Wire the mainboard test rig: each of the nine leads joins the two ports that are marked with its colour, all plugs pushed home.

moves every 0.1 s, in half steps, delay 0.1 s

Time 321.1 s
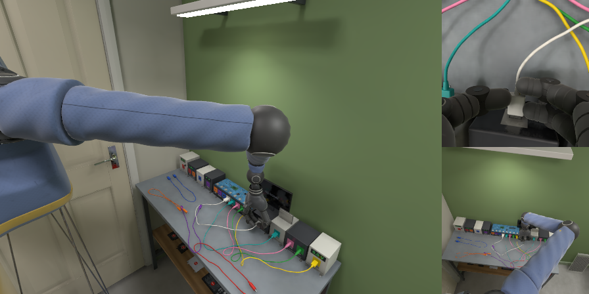C525 R546698445510599490434514574009t500484659i515510663m485520660e524548366

R503494508485500486500
R505496507491500491500e495498544
R506496505502500500500
R508496505511500509500
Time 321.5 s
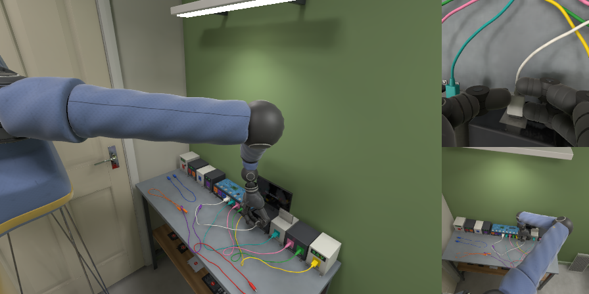C525 R546698445517597482436525572009t500483659i515510663m485519660e523548376

R508496503511502507500
hold
hold
R507494511498500502500
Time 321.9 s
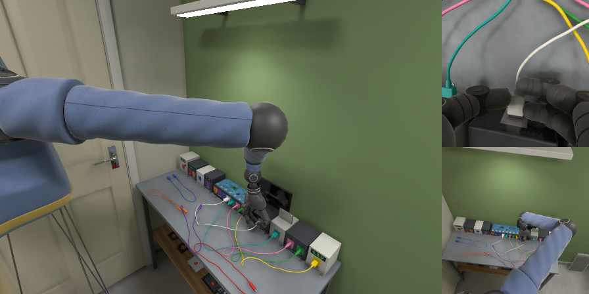C525 R546698445513598487435518574009t500484659i515510663m485520660e524547371

R511494513498502502500
R512494515500502502500
R514494516500502502500
R511496511
